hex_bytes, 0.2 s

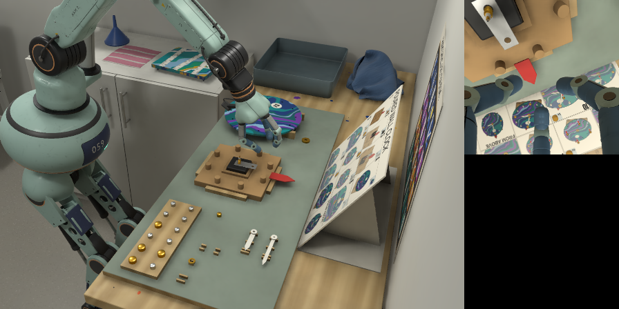R 106 706 1057, 43 90 -2, 85 -40 34, 39, tips 0 -32 147, 23 13 147, -21 12 147. Base. Camera 836, 1 58 82, 100 -2 0

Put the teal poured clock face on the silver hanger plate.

98A9758B07447CF98ACE78008387E77957C37CE85D7CD7D5800800800
